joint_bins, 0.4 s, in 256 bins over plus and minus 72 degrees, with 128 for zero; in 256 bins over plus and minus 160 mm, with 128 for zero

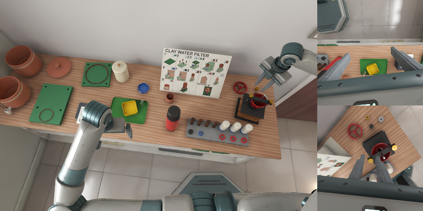R joints 95 32 -85 96 94 -97 124, 627 -148 944, 1 -1 -100, -86 -52 0, 33. L joints -30 84 57 119 99 -116 27, 363 563 994, 0 0 -100, 0 100 0, 128. Torso joints 613. Base. Camera 140 375 1827, 40 0 -92, -1 -100 0

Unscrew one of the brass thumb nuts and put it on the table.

128 127 128 131 128 128 139 66 128 128 128 128 128 128 128 255 128 128 128 128
